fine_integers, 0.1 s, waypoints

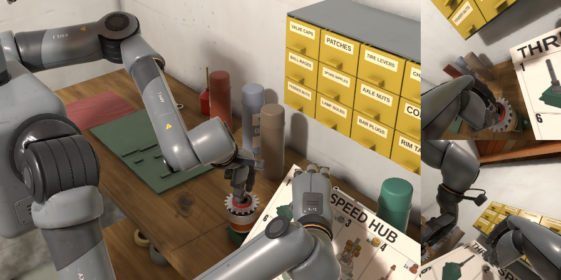R 472 -359 1131, 62 55 -56, 40 39 83, 12, tips 17 32 124, 25 61 124, 6 61 124, -14 61 121. L 448 -199 1044, 1 -1 -100, -85 -53 0, 21, tips 17 -28 123, 25 -65 125, 6 -65 124, -13 -40 67. Base. Camera -139 -918 1780, 48 69 -54, 80 -60 -5
47209,-35899,113053,9828,22691,11948,1249,1666,3234,12358,2480,6124,12448,560,6143,12432,-1386,6139,12129,44842,-19892,104355,27395,-15216,236,2116,1672,-2776,12347,2518,-6545,12481,560,-6539,12441,-1308,-3996,6688,0,0,0

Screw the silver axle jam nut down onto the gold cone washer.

47233,-35863,113073,9825,22691,11955,1251,1709,3186,12331,2472,6143,12453,560,6068,12460,-1432,6148,12131,44694,-19928,104274,28333,-13561,146,1976,1672,-2875,12347,2518,-6344,12481,560,-6484,12440,-1329,-3997,6620,2,0,7
